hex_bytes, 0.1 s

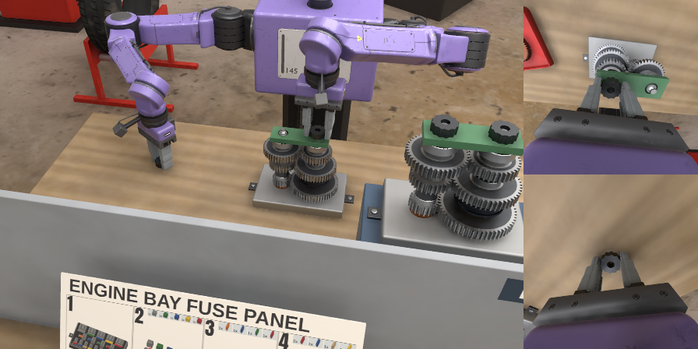R -267 848 1026, 0 100 0, -69 0 72, 35. L 112 669 905, 1 100 0, -96 1 28, 35. Base. Camera 1662, -1 66 75, 100 1 0

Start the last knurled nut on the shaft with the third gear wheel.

800800800800800800FEE800800800800801A9FFED800800800
